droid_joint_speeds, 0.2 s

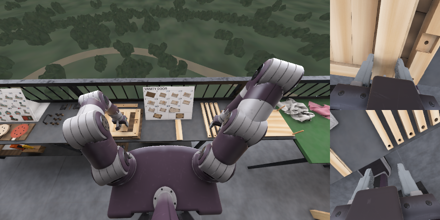R joints 35 40 1 133 5 5 -21, 304 -359 195, 1 0 -100, -33 -94 0, 53. L joints 23 35 65 60 1 21 -24, 398 327 69, -1 -1 -100, -1 -100 1, 47. Torso joints 823. Base. Camera 12 -1 905, 53 -1 -85, -3 -100 0

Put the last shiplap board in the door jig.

[0.00, 0.00, 0.00, 0.00, -0.01, 0.00, 0.01, 0.43, 0.04, 0.17, -0.05, -0.13, 0.00, 0.01, -0.04, 0.61, 0.000, 0.000, 0.000, 0.00]
